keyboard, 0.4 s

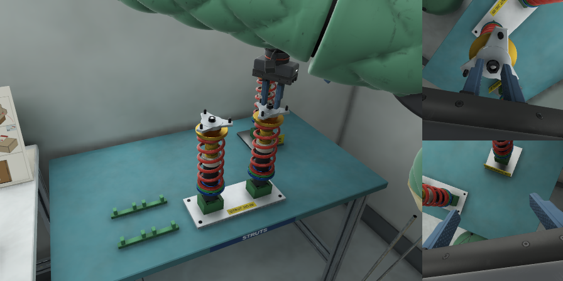R 397 361 941, -42 87 27, 56 0 83, 110. L 175 393 790, 0 100 0, -82 0 57, 28. Camera 744, 1 55 83, 100 -2 0

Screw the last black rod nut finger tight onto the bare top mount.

L> a1 r1 q44
